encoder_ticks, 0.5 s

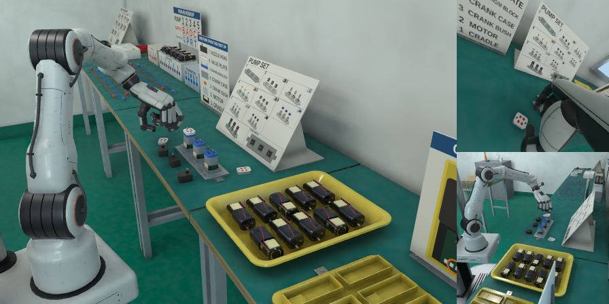R joints -48 22 89 -65 89 77, 551 340 44, -1 -1 -100, 73 -69 0, 22, tips 24 36 154, 24 97 156, 9 62 105, -14 57 94, -30 55 85. Torso joints 308. Base. Camera -145 -846 585, 59 69 -42, 76 -65 -2
1507,2293,3059,1313,3061,2920,22,24,36,154,24,97,156,9,62,105,-14,57,94,-30,55,85,308,0,0,2048

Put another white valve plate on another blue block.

1507,2329,3058,1321,3026,2957,22,24,36,154,24,97,156,9,62,104,-14,57,94,-30,55,84,308,0,0,2048
